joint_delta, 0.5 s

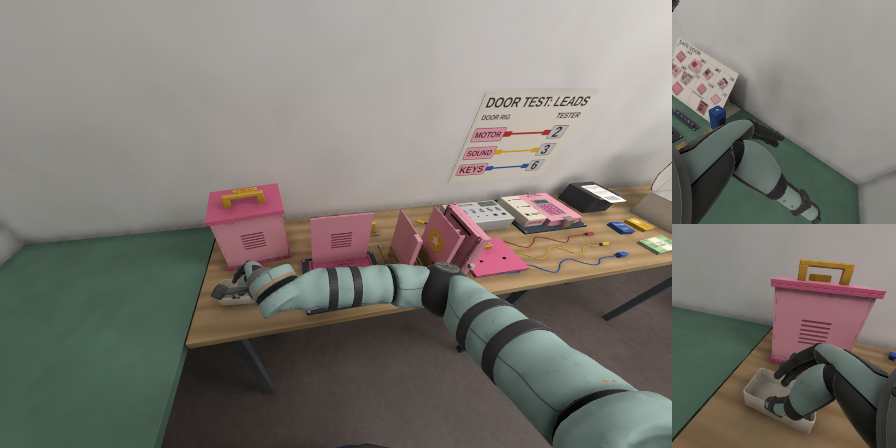R joints 71 20 -68 99 42 -77 136, 493 148 65, 5 63 -78, 100 -8 0, 23, tips 12 22 104, 20 57 106, 5 58 105. L joints 30 132 9 128 -144 142 -38, 363 442 410, 73 47 -50, 66 -67 33, 81, tips 13 10 103, 18 -89 104, 3 -89 105. Torso joints 205. Base. Head -10 32. Camera 172 -14 527, 73 -15 -67, -17 -98 3

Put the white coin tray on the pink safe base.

R484496495493469522502499t500500500m500500500 L499500501500500500501500 B500500500
